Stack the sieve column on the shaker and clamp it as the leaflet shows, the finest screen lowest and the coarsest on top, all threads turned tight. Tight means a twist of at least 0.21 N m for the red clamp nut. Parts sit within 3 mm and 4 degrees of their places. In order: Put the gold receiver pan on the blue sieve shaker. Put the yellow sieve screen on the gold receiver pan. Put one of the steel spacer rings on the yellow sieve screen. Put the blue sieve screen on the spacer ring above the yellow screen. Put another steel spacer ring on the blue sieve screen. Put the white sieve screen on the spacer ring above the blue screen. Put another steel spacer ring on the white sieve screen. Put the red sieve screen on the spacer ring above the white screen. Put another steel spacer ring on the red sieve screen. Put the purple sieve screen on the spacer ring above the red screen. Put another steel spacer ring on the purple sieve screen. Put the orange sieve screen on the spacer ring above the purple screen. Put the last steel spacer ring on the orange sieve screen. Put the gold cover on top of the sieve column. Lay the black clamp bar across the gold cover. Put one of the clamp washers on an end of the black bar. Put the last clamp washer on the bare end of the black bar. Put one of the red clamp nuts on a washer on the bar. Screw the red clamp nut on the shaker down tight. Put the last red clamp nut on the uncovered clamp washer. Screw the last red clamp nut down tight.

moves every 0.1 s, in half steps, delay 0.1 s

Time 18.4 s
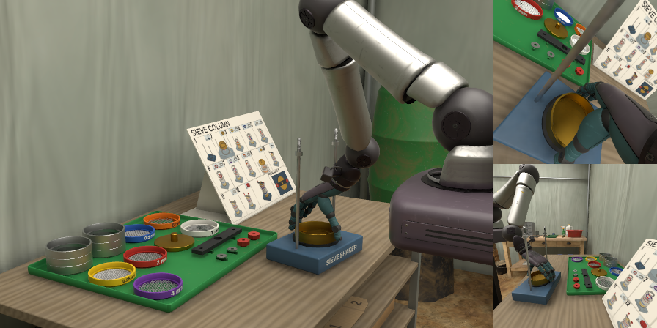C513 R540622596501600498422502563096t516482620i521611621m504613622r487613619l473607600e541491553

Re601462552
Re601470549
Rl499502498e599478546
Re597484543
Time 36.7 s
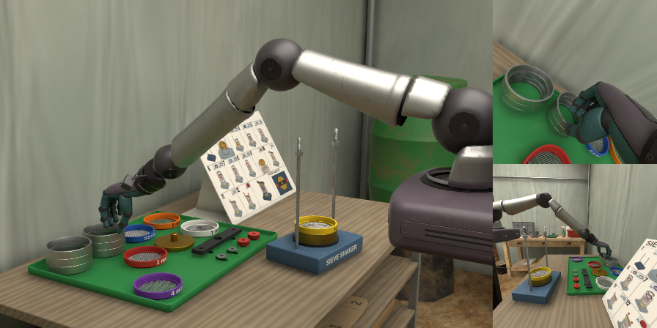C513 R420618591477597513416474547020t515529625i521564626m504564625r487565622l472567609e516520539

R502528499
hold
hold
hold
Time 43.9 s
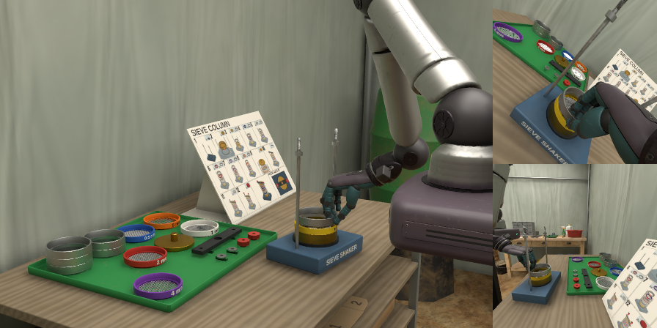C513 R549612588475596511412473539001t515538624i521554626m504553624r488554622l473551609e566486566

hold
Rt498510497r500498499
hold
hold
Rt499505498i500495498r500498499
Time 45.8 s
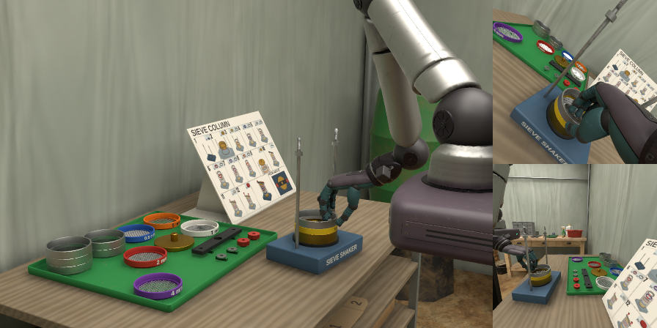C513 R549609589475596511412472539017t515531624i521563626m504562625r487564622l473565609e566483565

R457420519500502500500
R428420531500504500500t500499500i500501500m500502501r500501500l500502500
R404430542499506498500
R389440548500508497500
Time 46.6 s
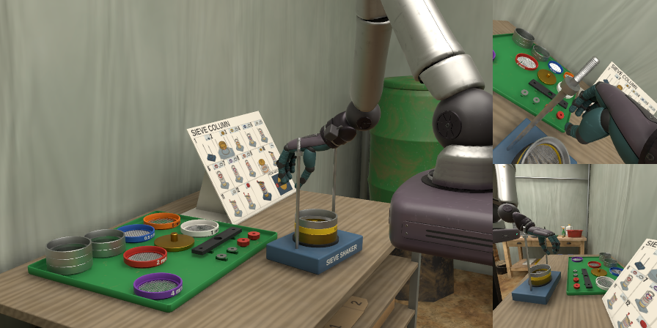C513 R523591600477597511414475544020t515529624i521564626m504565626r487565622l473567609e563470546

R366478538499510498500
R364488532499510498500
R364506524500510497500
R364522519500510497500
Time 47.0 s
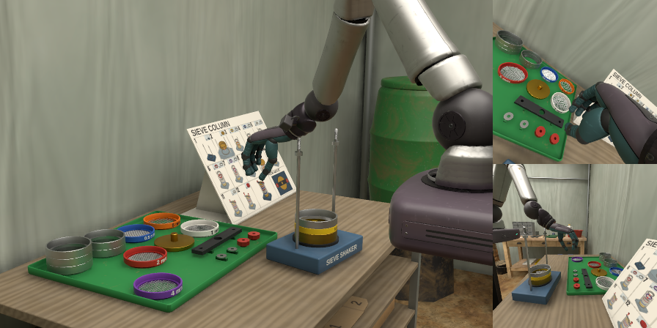C513 R501588607479597511416476549020t515529624i521564626m504565626r487565622l473567609e557472544

R368538514500510497500e418558504
R370550510499510498500e412568503
R374560509499510498500
R377566512500510500500
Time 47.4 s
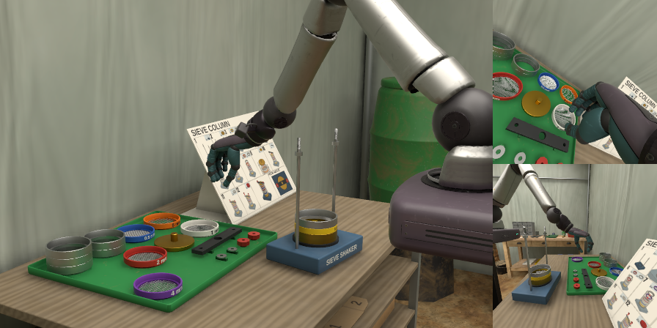C513 R478596609482598512419479554020t515529624i521564626m504565626r487565622l473567609e543483545

R380570512500508500500
R381572514499508498500
R382574513499508498500
R384574514499510498500
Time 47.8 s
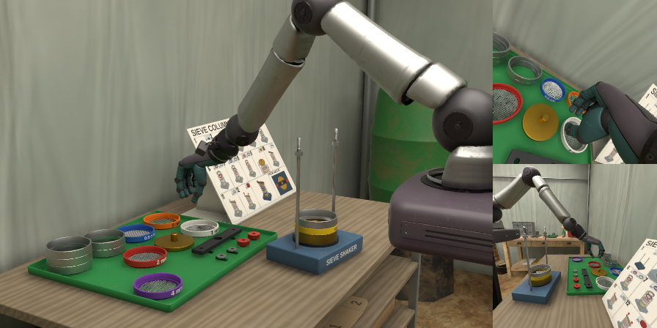C513 R458607611484598512421480558020t515529624i521564626m504565626r487565622l473567609e532498548

R385574513
R388572514502506499500
R402566513502504499500
R420556513
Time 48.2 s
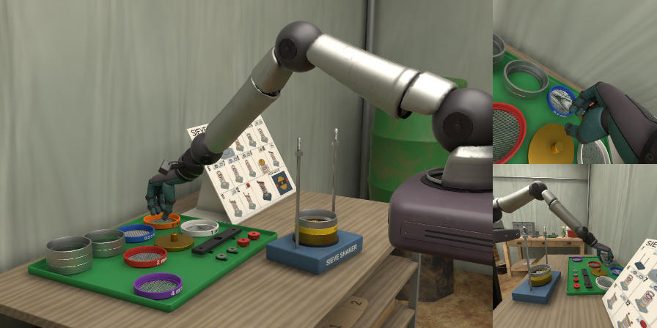C513 R442618613485598512423481561020t515529624i521564626m504565626r487565622l473567609e527511552

R444542512
R464528509501502502500
hold
R494506502
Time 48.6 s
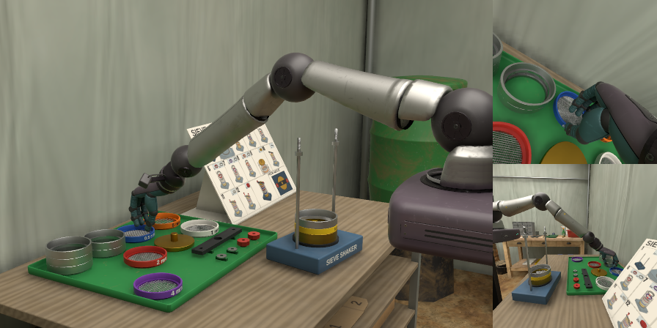C513 R432625615486598512424481562020t515529624i521564626m504565626r487565622l473567609e524528556

hold
hold
hold
R502506499
R502512499
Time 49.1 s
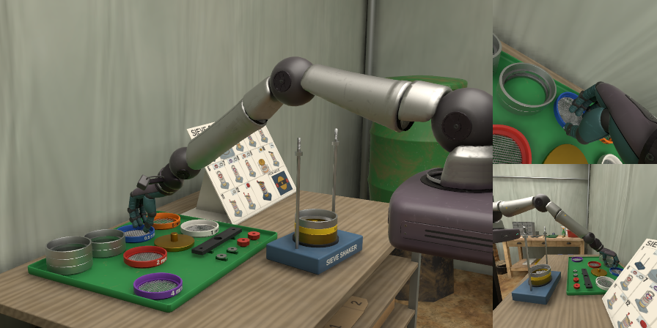C513 R431625615485598512424481562020t515529624i521564626m504565626r487565622l473567609e524529556

R502526499
R504534499
R504534499
R504526499
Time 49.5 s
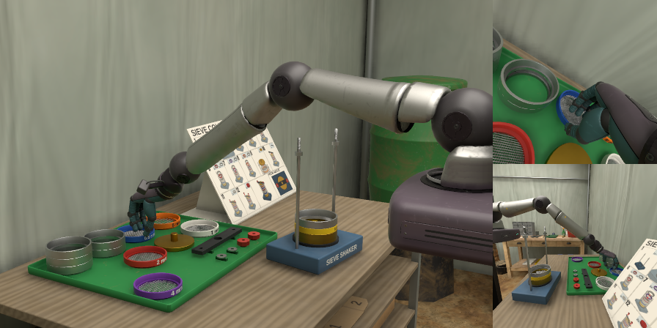C513 R431629615485598512424481562020t515529624i521564626m504565626r487565622l473567609e524532556

R502516499
hold
hold
Rt500506500i500494500m500494500r500494500l500495500
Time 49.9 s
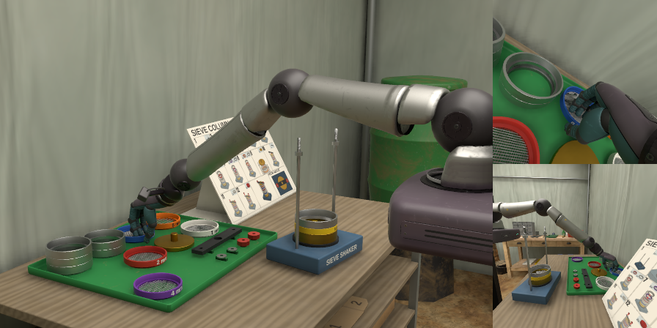C513 R432632615485598512424481562020t515529624i521564626m504565626r487565622l473567609e523535556

hold
Rt500505500i500494500m500494500r500494499l500495500
Rt500505500i500494500m500494500r500494499l500494500
Rt500505500i500494500m500494500r500494500l500494500
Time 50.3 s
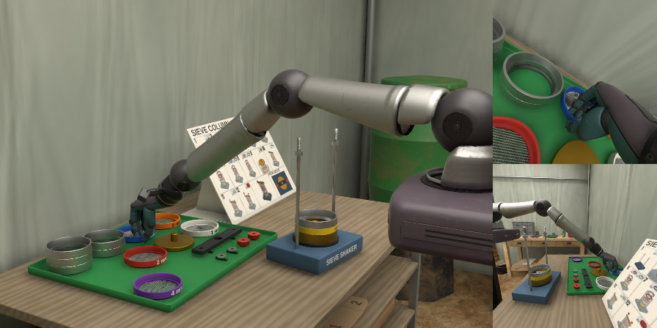C513 R431632615485598512424481562008t515535625i521558626m504558626r487558622l472561609e523535556

Rt500505500i500493500m500494500l500494500
Rt500503499i500497499m500499499r500494500l500493500
Rt500508497i500495498m500500499r500498499
Rt501513495i500494497m500500498r501497499
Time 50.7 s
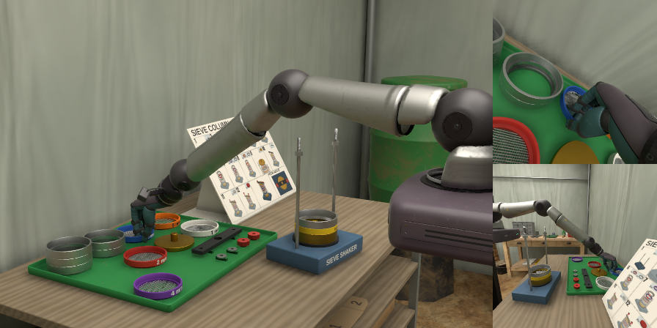C513 R431632615485598512424481562003t515536625i521555627m504552626r487553622l472554610e523535556

Rt500510496i500495497m500500499
R504496499t500508497r500499499
R504490499i499494498r500498499
R502478499
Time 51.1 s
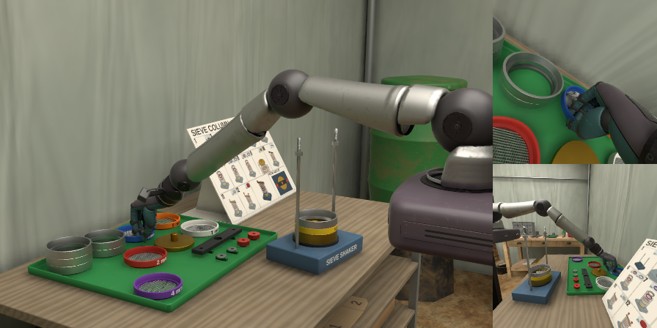C513 R432632615485598512424481562002t516537624i522555625m504553624r487553622l472551610e523534556

R502462499
R502450499
R503450498
R503458498
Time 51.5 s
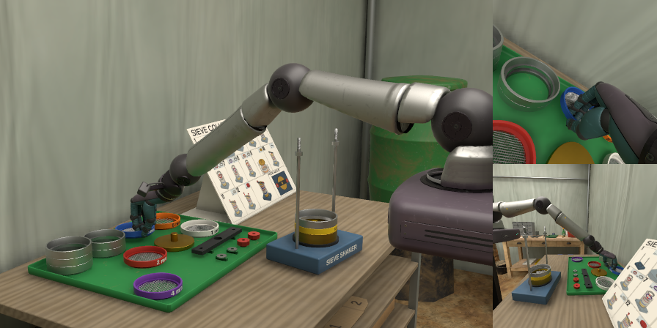C513 R432628615485598512424481562002t516537624i521555626m504553624r487553622l472551610e524531556

R503474498
hold
hold
hold
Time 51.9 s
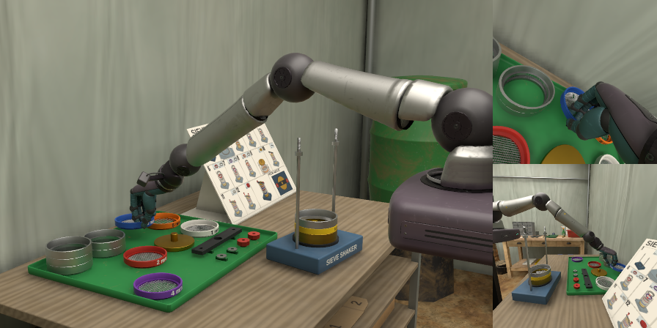C513 R432623615485598512424481562002t516537624i521555626m504553624r487553622l472551610e524526556

hold
R513490500
R527480502
R551462505500498500500
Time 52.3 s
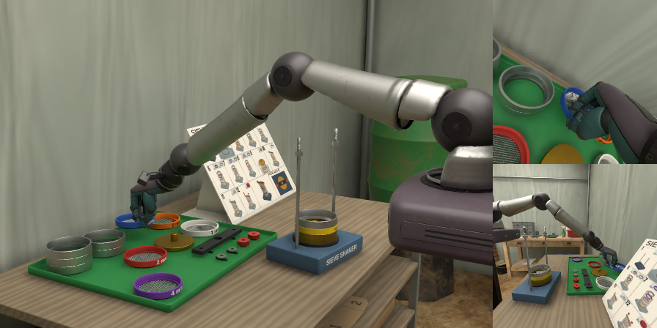C513 R432622615485598512424481562002t516537624i521555626m504553624r487553622l472551610e524526556

R575448504
R600438503501494502500
R613432501501492502500
R623430498501490502500r501497498
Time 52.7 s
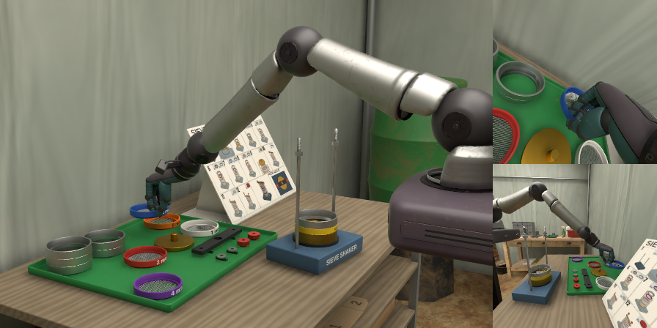C513 R446613616484598513422480560002t516537624i521555626m504553624r487553622l472551609e529509554

R626430496501488502500t500509497i500493497m500499500e568394501
R630432490500488500500t500510497i500492497e576400501
R630436483500486500500r500498499e580406500
R630440478500486500500r500498499
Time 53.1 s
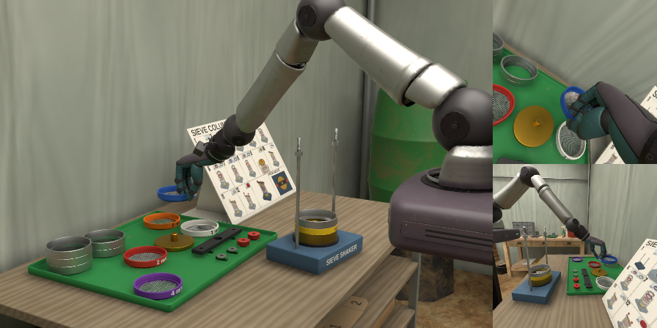C513 R466602615483598512419479554001t516537624i522555626m504552624r488553621l472551609e540492553

R631444475501486502500
R632448469501486502500
R634454465501486502500
R633460461501486502500
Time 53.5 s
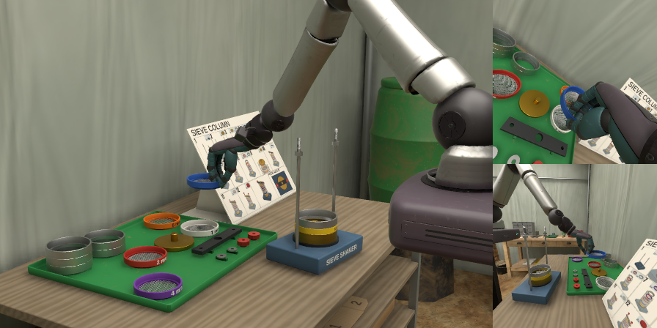C513 R484595611481597512416478549001t516537624i522555626m504552624r488554622l472551609e549482552

R633466458501486502500
R634476455500488500500
R634486452500486500500
R633498451500486503500
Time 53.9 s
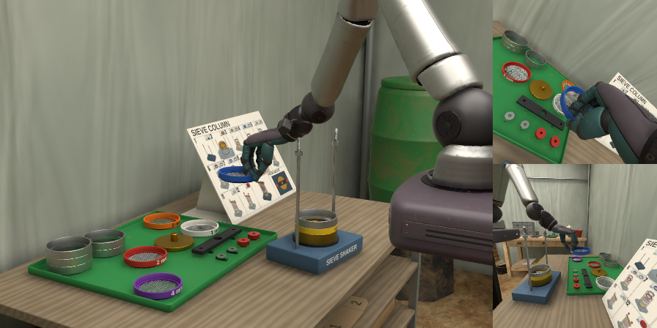C513 R505590605480597512413476543001t516537624i522555626m504552624r488554622l472551609e561473549

R633510451500486503500
R631524452500486503500
R630538453501488502500
R625550457501490502500
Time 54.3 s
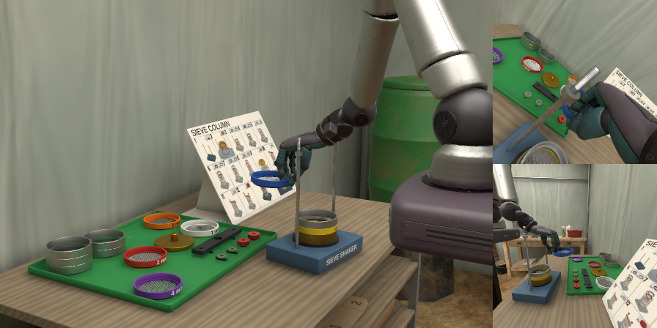C513 R526591598477597510410475536001t516537624i522555626m504552624r488554622l472551609e570469548

R616556458500492500500t500508497i499494498
R601556465500494500500t500507498i499495498
R583550471500496500500m500501500
R560540477
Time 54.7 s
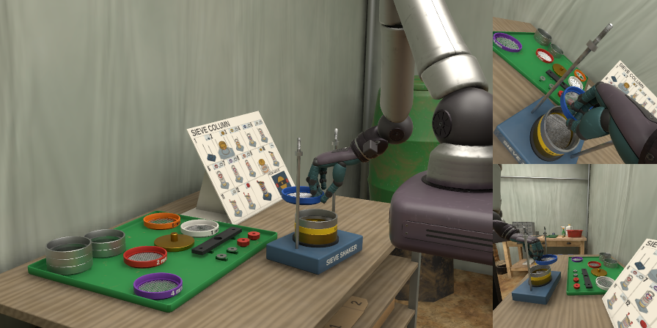C513 R545601591477597510409475532002t516537624i521555626m504552624r488553621l472551609e575474558

R539530486
R523518490
hold
hold
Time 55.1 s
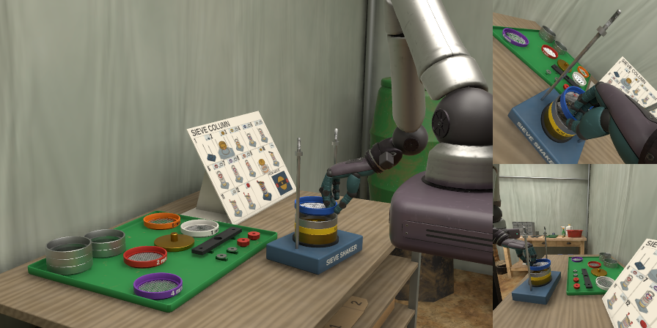C513 R550605589476597510409475531002t516537624i521555626m504553624r488553621l472551609e577477562

hold
hold
R500504500498500497500
R499508498495500494500
R499512498
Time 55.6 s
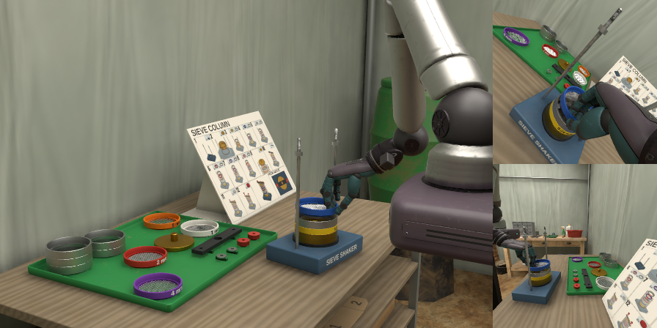C513 R550606589478597509408476532002t516537624i521555626m504553624r488553621l472551609e576477562

R499514498
R500514497
R502514499
hold
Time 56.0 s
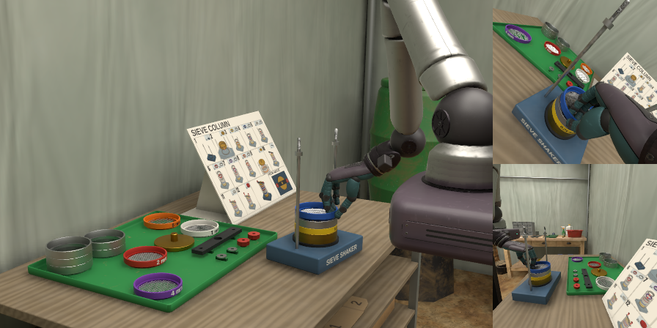C513 R550608589479598507408478532002t516537624i521555626m504553624r488553621l472551609e575479564

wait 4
Rt499505499i500496499r500498499
Rt500502500i500499500r500499500
Rt500499500i500501500m500501500r500501500l500501500
Rt500497500i500503500m500504500r500503500l500504500
Rt500495499i500505499m500506500r500505500l499505500
Rt500493500i500507500m500507501r500509500l500511500
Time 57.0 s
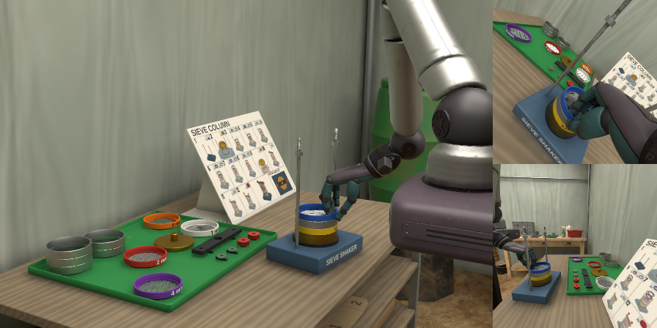C513 R550609589479598508408478532005t516536625i521557626m504555624r487555621l472552609e575479564

Rt500496500i500505500m500505501r500507500l500508500
Ri500502500m500503501l500507500
Rm500502500l500504500
Rt499501500m500501500
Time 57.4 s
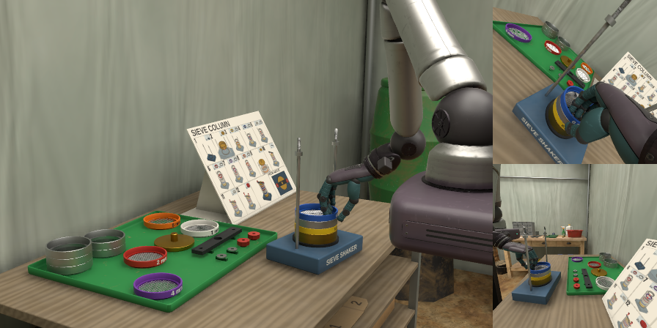C513 R550609589479598508408478532017t516530624i521563626m504562625r487563621l472563609e575480564

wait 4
R500500497
hold
hold
hold
R500486497
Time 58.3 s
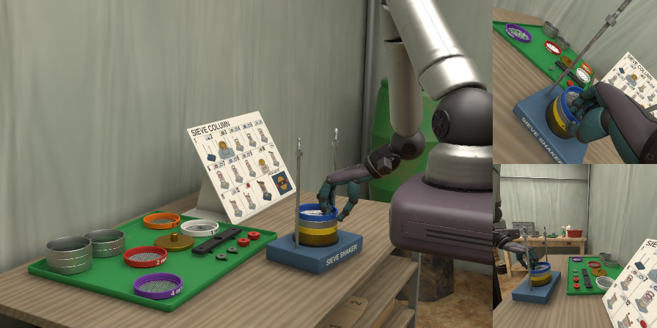C513 R550609589479598508408478532017t515531624i521563625m504562625r487563621l472565609e575480564

R499470498
R491446502
R478430507
R446424515
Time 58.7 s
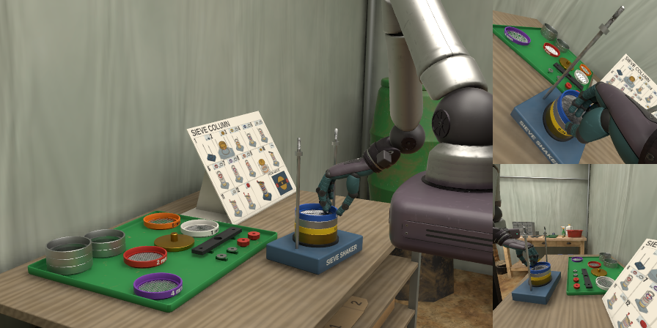C513 R548603589479598508408478532017t515531624i521563625m504562625r487563621l472565609e576474558

R416426525t500498500i500501500m500502500r500501500l500502500
R389436532500502500500
R373446537i500501500r500501500
R367456539
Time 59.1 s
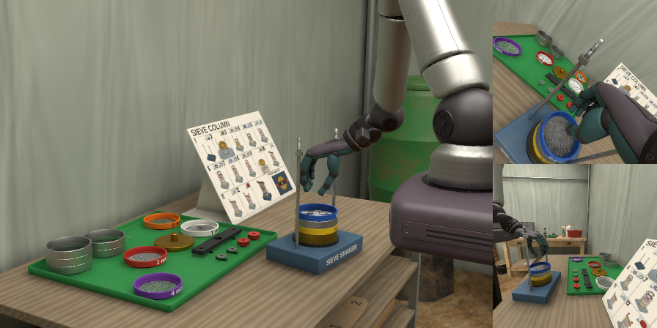C513 R536593593480598507408478532020t515529624i521564625m504564625r487564621l472567610e574469550

R361466538501504502500
R361476534
R357488529502504503500
R357498522
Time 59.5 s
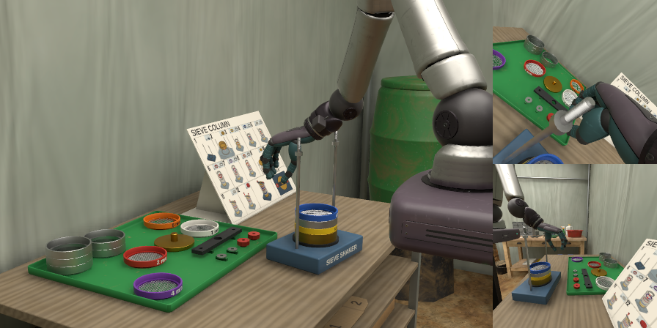C513 R514588600480598508408478534020t515529624i521564625m504564625r487565621l472567610e568469547

R356508518501504504500
R357520509
R358528501
R361538494501504502500
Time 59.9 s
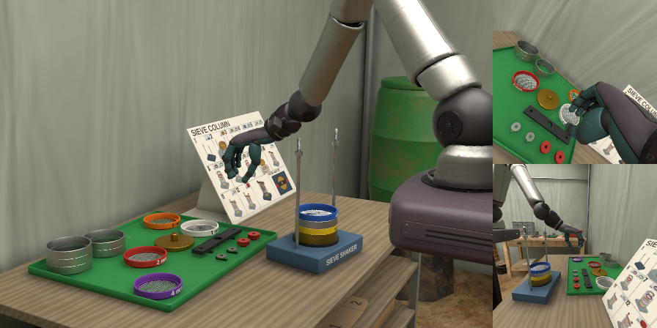C513 R488591602478597508409477535020t515529624i521564625m504564625r487565621l472567610e556476549

R362542488
R364548484502504503500
R364552482
R366556478502504503500
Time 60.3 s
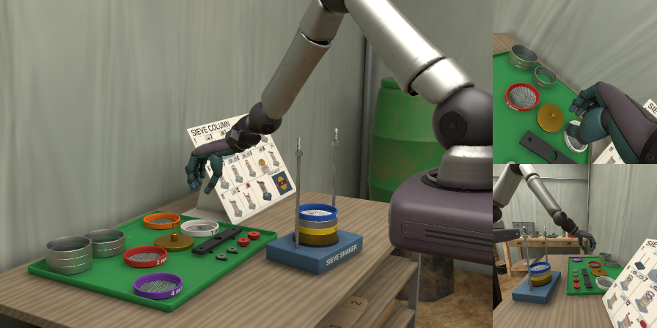C513 R468597601478597509410476537020t515529624i521564625m504564625r487565621l472567610e547483551

R368558476
R370560472501504502500
R371560474
R374562472
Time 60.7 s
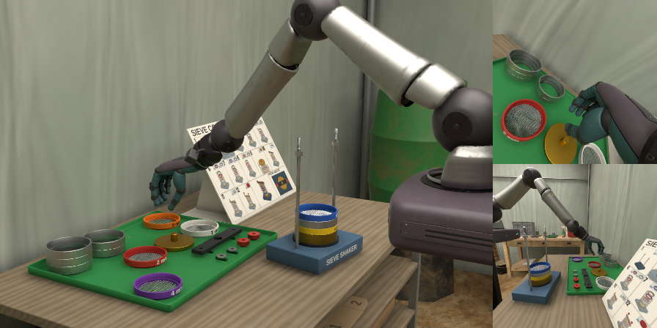C513 R444608597477597510411475538020t515529624i521564625m504564625r487565621l472567610e531500549

R378560474501502502500
R391556474
R407548479
R434536485
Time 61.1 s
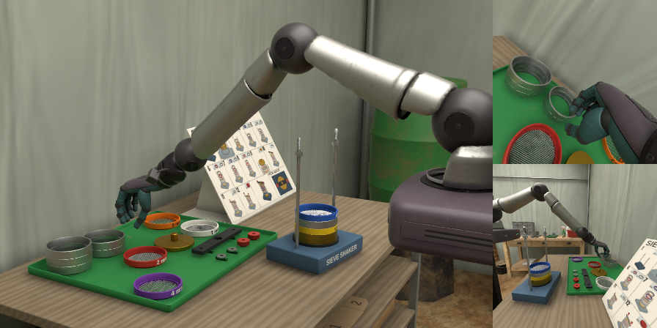C513 R426617592477597510411475539020t515529624i521564625m504564625r487565621l472567610e523516549

R457524492
R478514497
hold
hold
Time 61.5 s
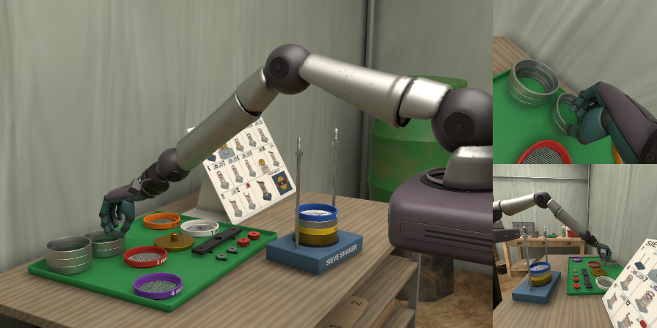C513 R420620591477597510411475539020t515529624i521564625m504564625r487565621l472567610e522522550

R502498499
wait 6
R506498501
hold
hold
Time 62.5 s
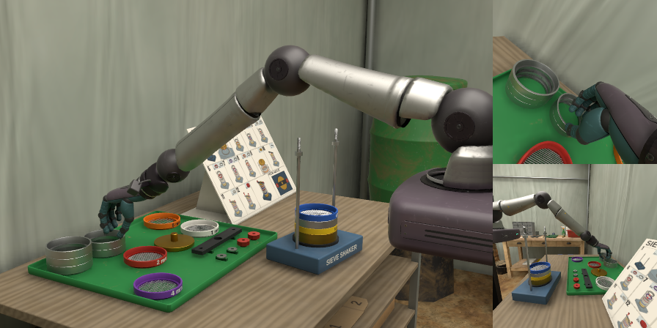C513 R420621591477597510411475539020t515529624i521564625m504564625r487565621l472567610e521523550

hold
hold
R502504499
R502510499
R503524500
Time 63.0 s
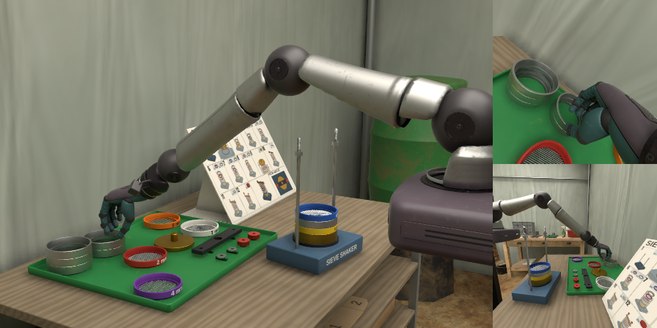C513 R420621591477597510411475539020t515529624i521564625m504564625r487565621l472567610e521523550

R503532500
R504534499
R503526500
hold
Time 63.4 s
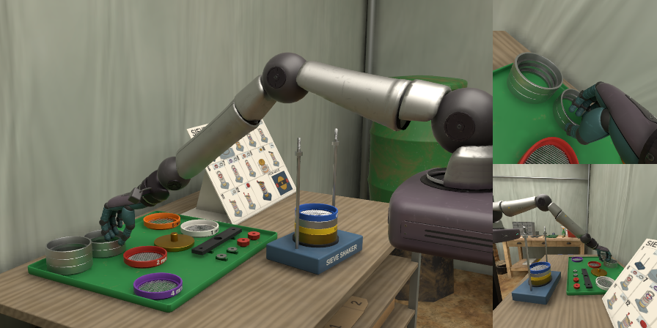C513 R420626591477597510411475539020t515529624i521564625m504564625r487565621l472567610e520527549

hold
hold
R503500498t500505500i500495500m500496500r500495500l501494500
hold
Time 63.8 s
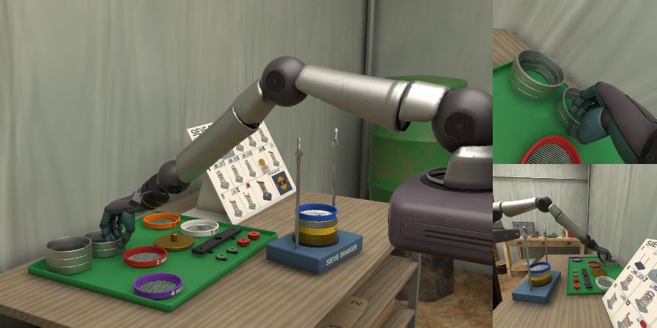C513 R420627592477597510411475539018t515530624i521563625m504564625r487563622l472566610e520528549

Rt500505500i500495500m500495500r500495500l500494500
Rt500505500i500495500m500495500r500495500l500494500
Rt500505500i500495500m500495500r500495500l500494500
R503498500t500505500i500494500m500495500r500495500l500494500
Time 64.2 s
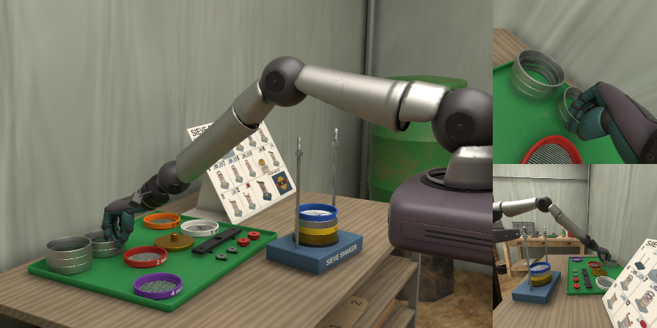C513 R420627591477597510411475539006t515536625i521557626m504557625r487556622l472557610e520528549

Rt500500499i500498500m500495500r500495500
Rt500499499i500500499m500495500r500496500
Rt500506498i499496498m500500499r500499500l500497500
Rt501512497i499494498m500501499r500499500
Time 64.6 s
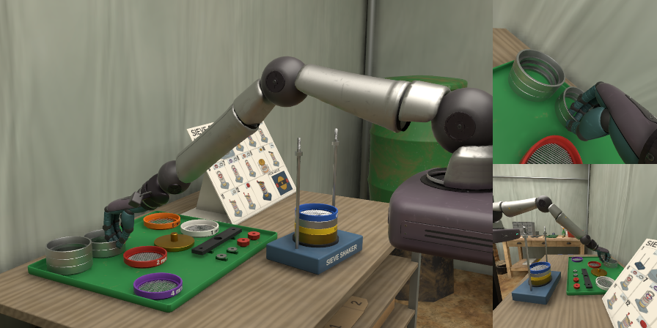C513 R420627592477597510411475539003t515536624i521555625m504552625r487552622l472553610e520528549

hold
R502490499r501498499
R502480499t500508498i500494498r501496498
R503462500
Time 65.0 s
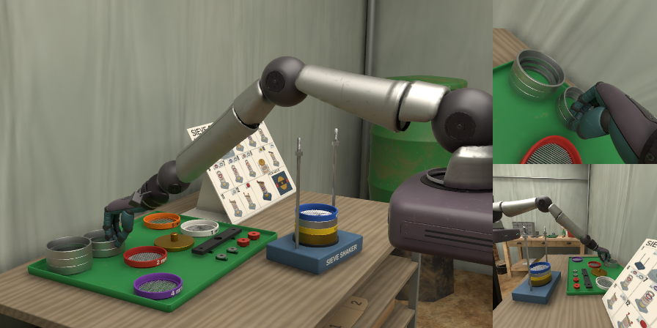C513 R420627592477597510411475539001t515538624i521555626m504553624r488553622l472551610e520527549

R504448499r500498499
R503448498
R503458498
R504474499t500510497i500493498m500499500r500497499
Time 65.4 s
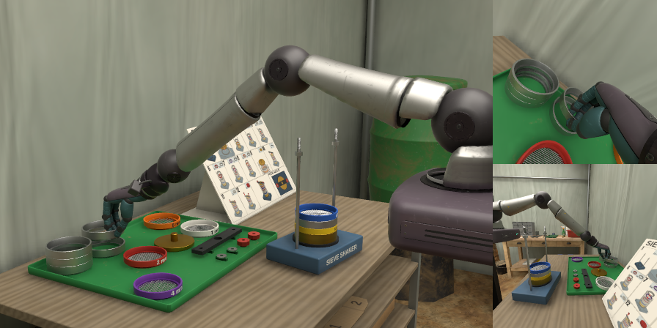C513 R420619591477597510411475539001t515538625i521555626m504553624r487553622l472551610e522522550

Rt500511496i500492497
Rt500512496
Ri499492497r501496498
R502498499
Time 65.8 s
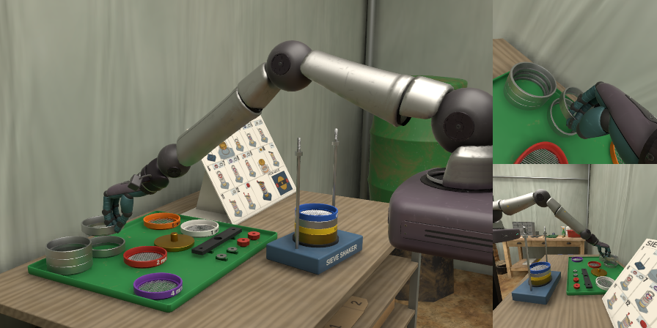C513 R420618592477597510411475539000t515538624i521555626m504552624r487553622l472551610e522520551

hold
R504498499
R514490502
R528480507
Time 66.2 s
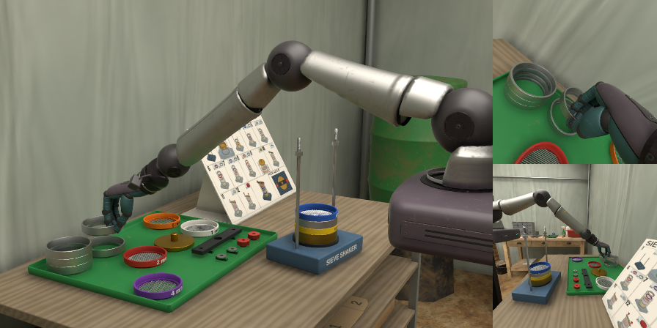C513 R420618592477597510411475539000t515538624i521555626m504552624r487553622l472551610e522521551

R554462512501500502500
R580448517e524416485
R606436521501498502500e537400490
R621432525500496500500e555398504
